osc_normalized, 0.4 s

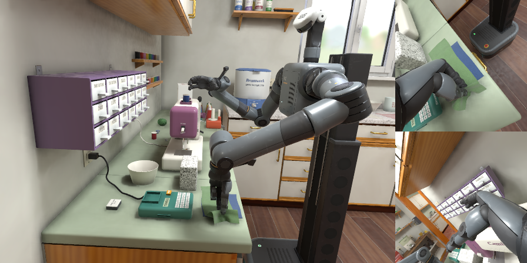R 508 -59 385, 0 99 -14, 99 3 17, 96, tips 17 -13 122, 29 106 124, 6 107 125, -18 107 121. L 427 431 31, -1 40 -92, -1 92 40, 0, tips 16 -36 124, 24 -50 125, 6 -47 125, -14 -43 56. Camera 502 1168 477, 2 -97 -25, -100 -3 4

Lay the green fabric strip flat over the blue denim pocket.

[0.000, 0.001, 0.000, 0.000, 0.000, 0.000, -1.00, 0.000, 0.000, 0.000, 0.000, 0.000, 0.000, 0.000, 0.000, 0.000, 0.000, 0.000, 0.000, 0.000, -0.024, -0.061, -0.456, -0.007, 0.011, 1.00, 0.000, 0.000, 0.000, 0.000, 0.000, 0.000, 0.000, 0.000, 0.000, 0.000, 0.000, 0.000]
